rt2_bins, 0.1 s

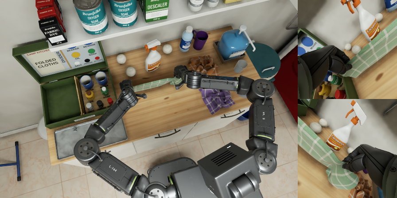R 619 -93 1042, 16 1 -99, 98 9 16, 0, tips 12 34 105, 20 44 106, 1 43 106, -11 38 103, -23 40 92. L 617 185 1042, 15 -1 -99, -98 8 -15, 0, tips 14 -36 103, 17 -49 105, 4 -47 104, -11 -44 103, -23 -45 92. Base. Camera 138 225 2077, 35 -11 -93, -29 -96 1

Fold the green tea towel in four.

0 121 128 126 129 130 128 254 128 128 128 128 128 128 128 128 128 128 128 128 128 128 128 121 128 126 127 129 128 254 128 128 128 128 128 128 128 128 128 128 128 128 128 128 128 128 128 128
